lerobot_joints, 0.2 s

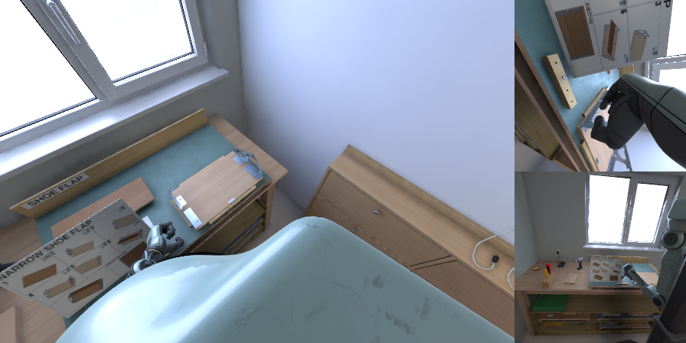R joints -18 -11 119 -41 -80 -1, 472 -38 139, -4 -63 -77, 100 2 -7, 6, tips 22 38 129, 24 75 130, 8 52 89, -13 48 79. Torso joints 824. Base. Head -52 55. Camera 74 -56 933, 35 -45 -82, -79 -62 0
{"j1.pos": -17.6, "j2.pos": -11.4, "j3.pos": 118.7, "j4.pos": -40.6, "j5.pos": -79.8, "j6.pos": -1.2, "grip.pos": 5, "thumb_x.pos": 21.9, "thumb_y.pos": 38.3, "thumb_z.pos": 128.7, "index_x.pos": 23.6, "index_y.pos": 75.0, "index_z.pos": 130.4, "middle_x.pos": 8.1, "middle_y.pos": 52.0, "middle_z.pos": 89.2, "ring_x.pos": -13.4, "ring_y.pos": 48.3, "ring_z.pos": 79.5, "t1.pos": 823.9, "forward.pos": 0.0, "left.pos": 0.0, "turn_left.pos": 0.0, "pan.pos": -51.8, "tilt.pos": 55.4}

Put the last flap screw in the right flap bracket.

{"j1.pos": -24.7, "j2.pos": -9.0, "j3.pos": 110.4, "j4.pos": -45.8, "j5.pos": -79.0, "j6.pos": 8.4, "grip.pos": 6, "thumb_x.pos": 22.0, "thumb_y.pos": 38.3, "thumb_z.pos": 128.6, "index_x.pos": 23.5, "index_y.pos": 74.8, "index_z.pos": 130.3, "middle_x.pos": 8.1, "middle_y.pos": 52.1, "middle_z.pos": 89.4, "ring_x.pos": -13.4, "ring_y.pos": 48.3, "ring_z.pos": 79.6, "t1.pos": 823.9, "forward.pos": 0.0, "left.pos": 0.0, "turn_left.pos": 0.0, "pan.pos": -51.8, "tilt.pos": 55.4}
